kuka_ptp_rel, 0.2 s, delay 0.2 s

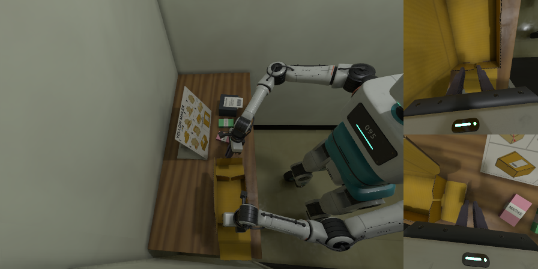R joints 77 35 -93 82 -107 63 -122, 588 -166 50, 28 12 -95, -11 -98 -16, 14. L joints 57 8 -32 55 29 -94 -77, 642 167 73, 19 -3 -98, -97 14 -19, 36. Torso joints 392. Base. Camera 686 260 1061, 2 -51 -86, -98 15 -11

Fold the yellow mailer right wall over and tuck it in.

R: PTP_REL {A1 1.29, A2 -1.18, A3 1.05, A4 0.11, A5 1.29, A6 1.29, A7 0.36}
R: GRIP(14.0)
L: PTP_REL {A1 -0.02, A2 -0.01, A3 -0.02, A4 0.10, A5 -0.02, A6 -0.06, A7 0.06}
L: GRIP(36.0)
